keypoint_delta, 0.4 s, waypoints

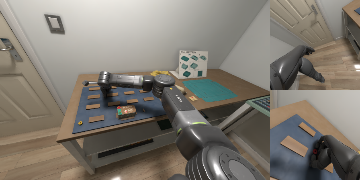R -178 465 510, 0 100 0, -29 0 96, 17, tips 18 25 106, 17 69 107, 6 44 74, -10 41 66, -21 39 59. L -554 182 -104, 0 100 0, 61 0 -80, 96, tips 15 12 123, 21 -106 124, 4 -106 125, -13 -107 122, -28 -104 102. Base. Head -38 30. Camera 471, 7 61 79, 99 -11 0

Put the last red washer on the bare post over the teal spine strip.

R500502500498500508502500492t500508500i500492500m500500500r500500500l500500500 L501500500499500500499499500 B500500500
